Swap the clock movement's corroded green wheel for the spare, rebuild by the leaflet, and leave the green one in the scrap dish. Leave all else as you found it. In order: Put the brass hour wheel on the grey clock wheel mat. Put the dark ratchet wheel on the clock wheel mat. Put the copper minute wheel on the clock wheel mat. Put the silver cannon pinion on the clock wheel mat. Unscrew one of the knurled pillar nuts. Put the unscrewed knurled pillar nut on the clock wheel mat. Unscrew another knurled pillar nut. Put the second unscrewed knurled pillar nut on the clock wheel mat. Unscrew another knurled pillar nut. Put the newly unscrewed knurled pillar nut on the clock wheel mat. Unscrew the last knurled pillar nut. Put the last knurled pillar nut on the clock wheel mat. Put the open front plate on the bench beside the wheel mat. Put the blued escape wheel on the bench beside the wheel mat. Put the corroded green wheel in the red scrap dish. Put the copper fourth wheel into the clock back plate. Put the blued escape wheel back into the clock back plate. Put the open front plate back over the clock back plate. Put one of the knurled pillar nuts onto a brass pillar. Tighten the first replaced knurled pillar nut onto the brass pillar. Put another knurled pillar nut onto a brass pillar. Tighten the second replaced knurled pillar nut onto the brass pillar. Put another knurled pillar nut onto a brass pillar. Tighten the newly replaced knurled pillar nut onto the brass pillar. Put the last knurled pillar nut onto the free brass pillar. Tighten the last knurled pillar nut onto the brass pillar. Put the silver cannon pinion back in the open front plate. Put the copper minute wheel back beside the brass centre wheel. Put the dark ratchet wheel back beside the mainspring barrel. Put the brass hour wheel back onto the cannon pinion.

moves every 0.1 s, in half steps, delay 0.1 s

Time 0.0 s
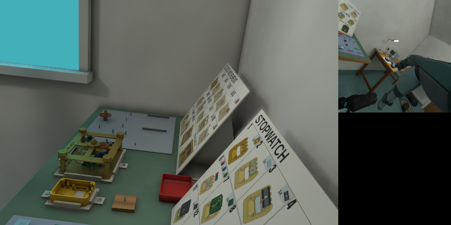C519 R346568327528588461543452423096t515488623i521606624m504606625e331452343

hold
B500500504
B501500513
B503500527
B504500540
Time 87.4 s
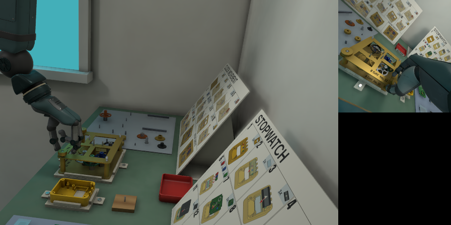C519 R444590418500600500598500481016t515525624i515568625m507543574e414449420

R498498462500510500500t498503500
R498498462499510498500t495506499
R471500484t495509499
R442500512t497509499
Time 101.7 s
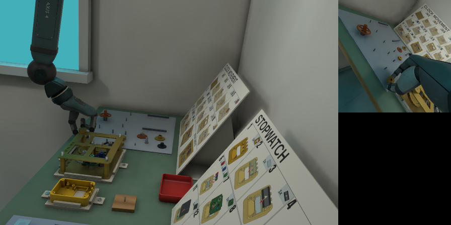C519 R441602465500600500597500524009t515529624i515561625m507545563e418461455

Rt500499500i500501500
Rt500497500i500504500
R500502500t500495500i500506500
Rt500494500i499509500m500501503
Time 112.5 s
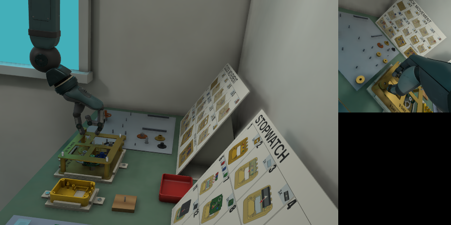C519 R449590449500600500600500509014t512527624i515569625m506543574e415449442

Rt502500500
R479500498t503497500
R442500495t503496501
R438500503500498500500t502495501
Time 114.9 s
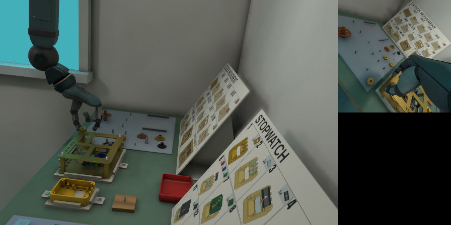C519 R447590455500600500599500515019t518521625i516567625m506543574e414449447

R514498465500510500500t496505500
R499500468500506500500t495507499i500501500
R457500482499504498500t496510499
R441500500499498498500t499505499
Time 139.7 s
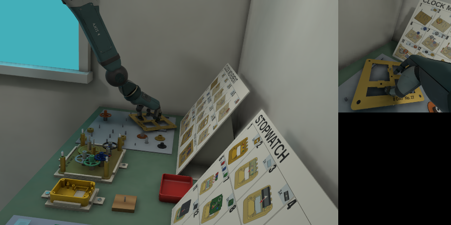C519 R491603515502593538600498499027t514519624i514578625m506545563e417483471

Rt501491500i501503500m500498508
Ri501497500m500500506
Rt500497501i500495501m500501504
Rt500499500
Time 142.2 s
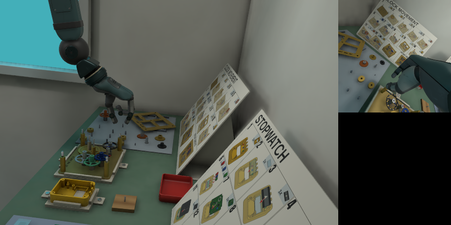C519 R471581450506599510600494494009t515529625i515564625m506544574e413446441

R471502402488508504500
R474506413490506503500
R481514440491504501500
R491518467
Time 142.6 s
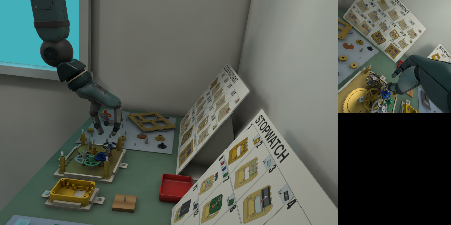C519 R465581432505600503599495490009t515530624i515564625m506544574e412445430

R497514485498502501500
hold
R500500497
hold
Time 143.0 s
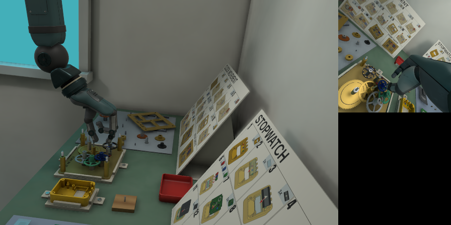C519 R463584425504600500599496489009t515529624i515564625m506544574e413447427

hold
hold
hold
R500512500
R500526500
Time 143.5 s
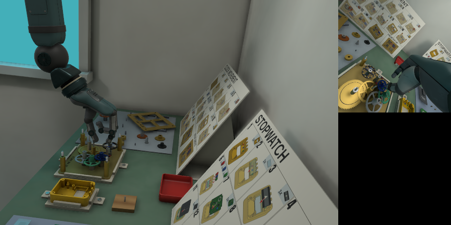C519 R464584425504600500599496489009t515529624i515564625m506544574e413447427

R500534500
R500536500
R499530498
R499520498
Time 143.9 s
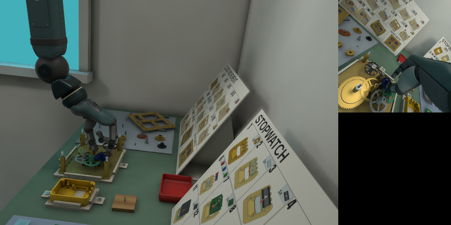C519 R464592425504600500599496489009t515529624i515564625m506544574e417453427

R500510500
hold
R500500500
Rt500504500i501495500
hold
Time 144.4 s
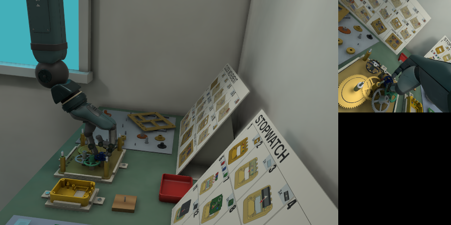C519 R464594425504600500599496489009t515529624i515564625m506544574e418455426

Ri501495500
Rt499503500i500495500
Rt500503500i500495500
Rt500503500i500495500
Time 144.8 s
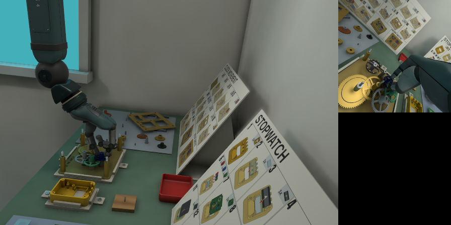C519 R464594425504600500599496489003t515533624i516558626m506544574e418455426

Rt500502500i500497499
Rt501506498i501494497m500500497
Rt501507498i501493497
Rt501509497i501492497m500500497
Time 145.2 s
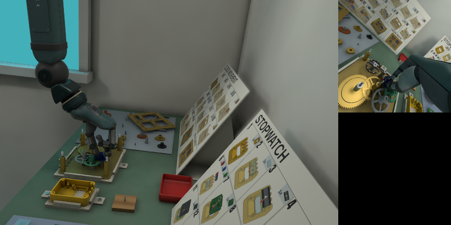C519 R464594425504600500599496489001t515534625i516556626m506544574e418455426

Rm500500497
Rt501508498m500500497
Rm500500497
hold
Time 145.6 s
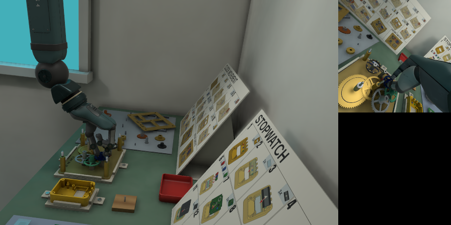C519 R464594425504600500599496489000t515535624i516556625m506544570e418455426

Rm500500497
R500498500
R500486500
R500474500i501492498m500500497
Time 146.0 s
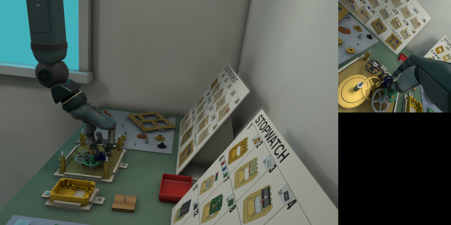C519 R463593425504600500599496489000t515535624i516556625m506544567e418455426

R500464500
R500458500
R500456500t501506498i501495498m500501499
R501456504t501504499i501496499m500500501
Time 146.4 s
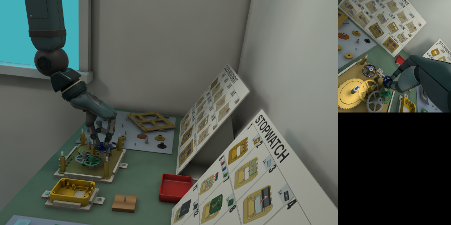C519 R464585425505600500599495489000t515535624i516556626m506544564e415449427

R499452523500494500500m500500502
R497452547500488500500m500499503
R493466576500482500500
R490482599501478502500
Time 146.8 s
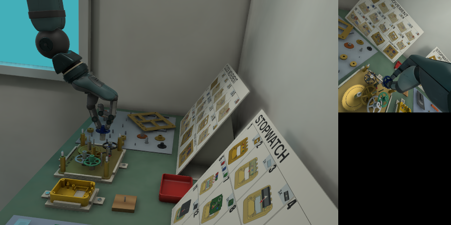C519 R463575432505600500600495495001t515534624i516556626m506544566e409440430

R491492607501476502500
R492498612500474500500
R490500613500474500500t501506498i500494498
R490500616500474500500t501507498m500500499
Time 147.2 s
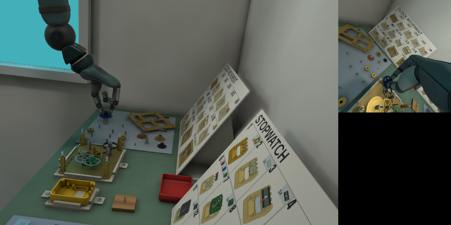C519 R461574455504600500599496514001t515534624i516556626m506544567e407437442

R490500616502476499500t501508498i501493497m500501498
R489504614503476500500i501492497
R489514611501476502500m500501498
R492526605500478500500m500500498
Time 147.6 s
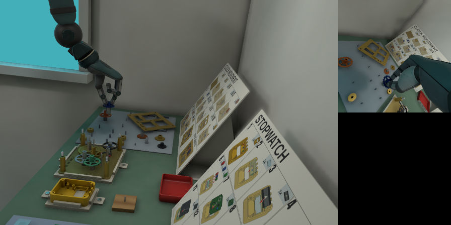C519 R459574479504600501595496532000t515535624i516556625m507545565e405438455

R493554579502484499500m500500498
R495578551502490499500
R496578525
R496562508
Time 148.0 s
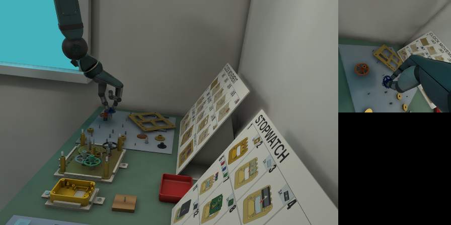C519 R457587493504600501591496542000t515535624i516555625m507545563e408449466

R497540502
R498524501t501506498i501494498
Rt500502499i500498499
R500504500t500499500i500501500
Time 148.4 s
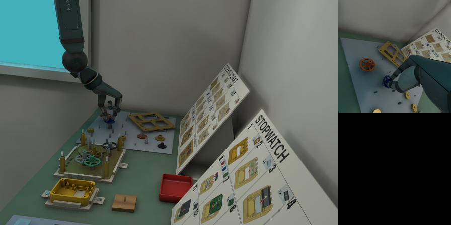C519 R457595494504600502591496542001t515535624i516556625m507545563e412458469

R499500498t500497500i500503500
Rt500495500i499505500
Rt500494500i499508500m500498503
Rt500497500i499506500m500497505
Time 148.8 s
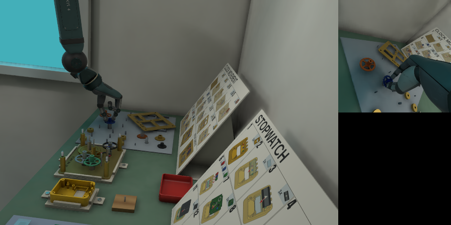C519 R457595494504600502591495542006t515531624i516559625m507545563e412458469

Rm500499507
Rt500501500
Rm500500504
Rm500500502
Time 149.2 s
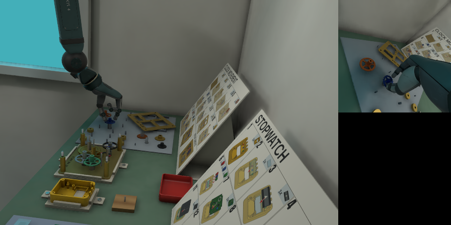C519 R457595494504600502591495542010t515529624i515565625m507543570e412458469

Rm500500502
Rm500500502
hold
Rm499501502
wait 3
R500482500
R499464496
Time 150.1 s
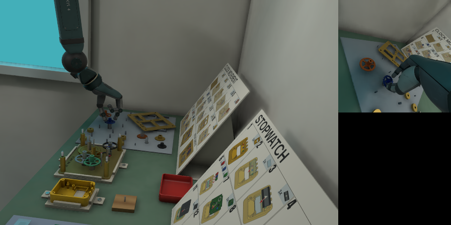C519 R457595493504600502591495542010t515529624i515565625m506543574e412458469

R500450480500504500500
R501444460500508500500
R501454433500514500500
R502470410498520501500
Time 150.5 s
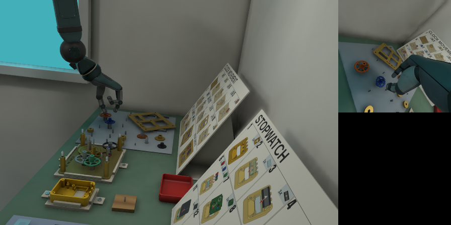C519 R457585489505600502592495539010t515529624i515565625m506543574e409449465

R502482397498522501500
R502492393500524500500
R502498390500524500500
R502500390498524501500
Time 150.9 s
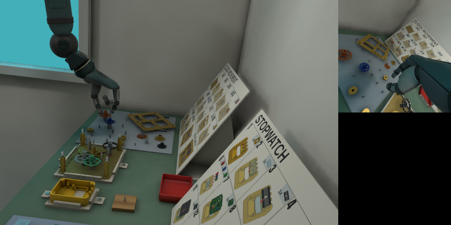C519 R457581468505600502597495524010t515529624i515565625m506543574e410443453

R502500390498524501500
R502500390500526500500
R502500390500526500500
R502500390500526500500
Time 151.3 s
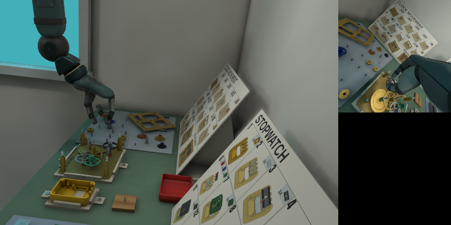C519 R458581446504600501600496505010t515529624i515565625m506543574e411443439

R502502397499524498500
R501506408497520500500
R499514437498514501500
R499520464
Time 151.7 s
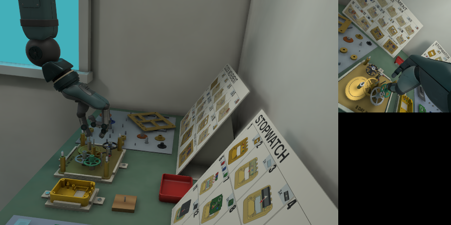C519 R459581424505600500599495487010t515529624i515565625m506543574e411443426

R500514483
hold
R499500498500500500500
hold
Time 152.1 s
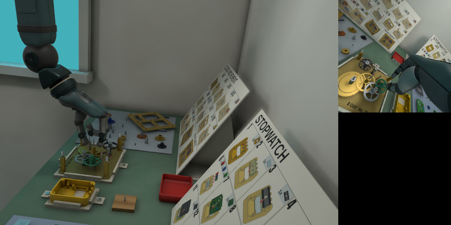C519 R459584420504600499599496484010t515529624i515565625m506543574e412446423

hold
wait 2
R500514500
R500528500
R500536500
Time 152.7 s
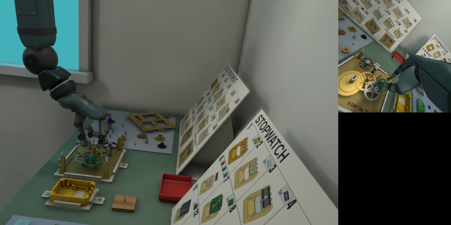C519 R458586420504600499599496484010t515529624i515565625m506543574e413447423

R500538500
R500532500
R500522500
R500510500
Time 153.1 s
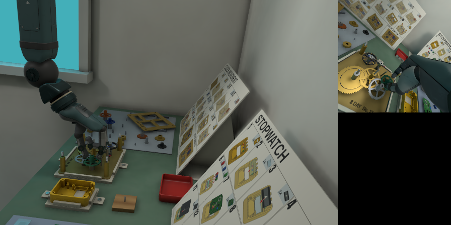C519 R458593420504600499599496484010t515529624i515565625m506543574e417454423

hold
hold
Rt500505500i500495500
hold
Ri500495500
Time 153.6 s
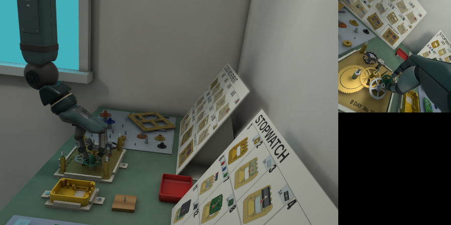C519 R458594420504600499599496484009t515530624i515564626m506543574e417455423

Rt500504500i501494500
Rt500504500i501494500
Rt500499500i501494500
Rt500502499i500497499
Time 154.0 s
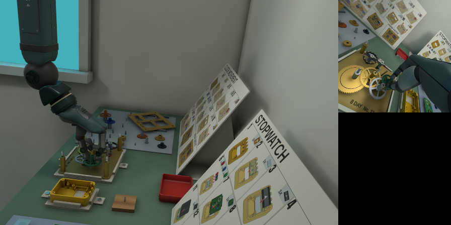C519 R458594420504600499599496484001t515534625i516558626m506543574e417455423

Rt501507498i501494497m500500498
Rt501510497i501493497m501500497
hold
Ri501493498m500500497
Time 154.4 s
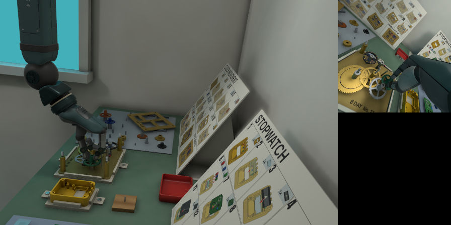C519 R458594420504600499599496484000t515535624i516556625m506544573e417455423

Rm500500497
Ri501492497m500500497
hold
Rt502508498m500500497
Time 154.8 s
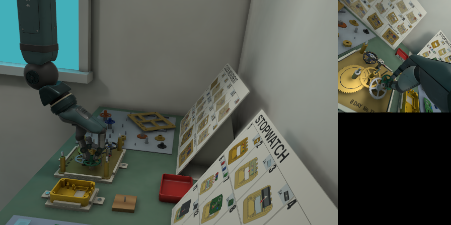C519 R458594420504600499599496484000t514535624i516556625m506544569e417455423

hold
hold
Rt501504499i501496499
Rt500500499i500500501m500500501
Rt500498500i500502500
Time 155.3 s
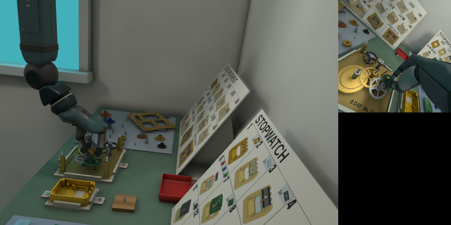C519 R458594420504600499599496484000t514535624i516556625m507544566e417455423

Rt500497500i500503499
hold
hold
Rt500501500i499502500m500500502
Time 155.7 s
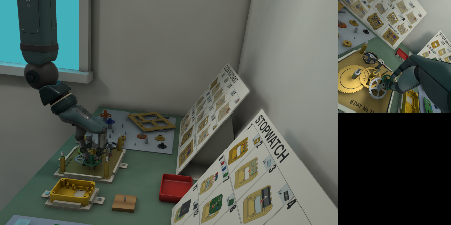C519 R458594420504600499599496484003t514533624i516558625m507544567e417455423

R500500503
R501500504t501505500i500497500m500500507
Rt501505500
Rt501502500
